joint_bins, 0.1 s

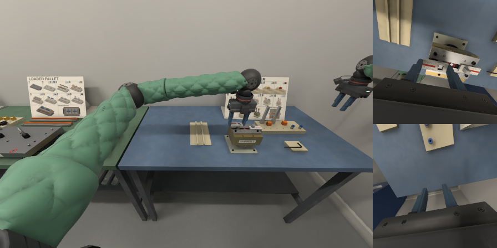R joints 99 53 -91 57 -89 98 82, 930 -658 185, 0 0 -100, 98 21 0, 36. L joints 90 18 -81 102 92 -98 97, 700 -112 149, 0 0 -100, 23 -97 0, 59. Torso joints 583. Base. Camera 151 15 508, 79 19 -58, 23 -97 -1

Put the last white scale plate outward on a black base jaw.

128 128 128 128 128 128 128 83 127 128 128 128 127 128 128 113 128 128 128 128
